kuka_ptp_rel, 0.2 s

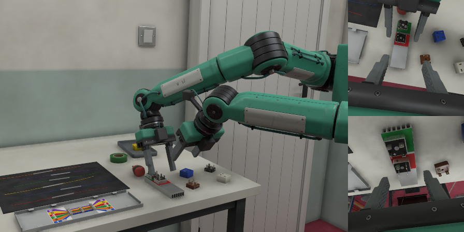R joints 101 -15 124 76 85 86 32, 672 -328 57, -1 44 -90, -100 -3 0, 62. L joints 81 -1 -83 62 -81 56 -32, 657 -235 127, 2 -64 -76, -100 -3 0, 60. Torso joints 576. Camera 1206 557 427, -53 -82 -20, -84 53 3

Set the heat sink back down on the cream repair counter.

R: PTP_REL {A1 -1.74, A2 0.18, A3 0.57, A4 -0.65, A5 1.03, A6 -1.36, A7 -0.35}
